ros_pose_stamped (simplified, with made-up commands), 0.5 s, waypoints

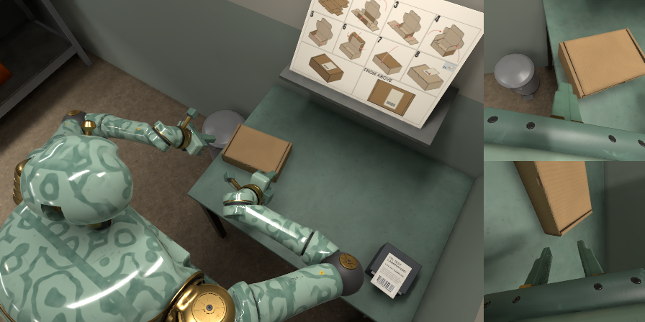R 531 -118 733, 73 2 -68, 68 5 73, 43. L 551 130 735, 63 -23 -75, -36 -93 -1, 0. Base. Camera 198 -344 1669, 33 32 -89, 58 -81 -8
right_pose: {position: {x: 0.5308, y: -0.1183, z: 0.7331}, orientation: {x: 0.629, y: 0.666, z: 0.284, w: 0.283}}
right_gripper: {position: 0.0427}
left_pose: {position: {x: 0.5512, y: 0.1296, z: 0.7352}, orientation: {x: 0.918, y: -0.172, z: 0.352, w: 0.058}}
left_gripper: {position: 0.0000}
base: {forward: 0.0000, left: 0.0000, turn_left: 0.000}

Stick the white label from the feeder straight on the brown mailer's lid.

right_pose: {position: {x: 0.4739, y: -0.2991, z: 0.7337}, orientation: {x: 0.603, y: 0.559, z: 0.385, w: 0.419}}
right_gripper: {position: 0.0367}
left_pose: {position: {x: 0.5516, y: 0.1294, z: 0.7346}, orientation: {x: 0.919, y: -0.171, z: 0.352, w: 0.057}}
base: {forward: 0.0000, left: 0.0001, turn_left: 0.000}
